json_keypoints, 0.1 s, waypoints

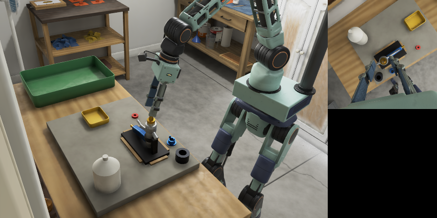R 576 -111 1090, 24 -13 -96, -44 -90 1, 51. Base. Camera 1143 560 1698, -56 -60 -58, -75 66 4
{"arm": {"points": [546.6, -96.0, 1205.0, 591.4, -79.4, 1089.4, 560.2, -143.0, 1089.8]}, "base": [0.0, 0.0, 0.000]}

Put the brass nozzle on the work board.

{"arm": {"points": [545.7, -96.2, 1175.8, 590.7, -79.6, 1060.2, 559.5, -143.2, 1060.6]}}
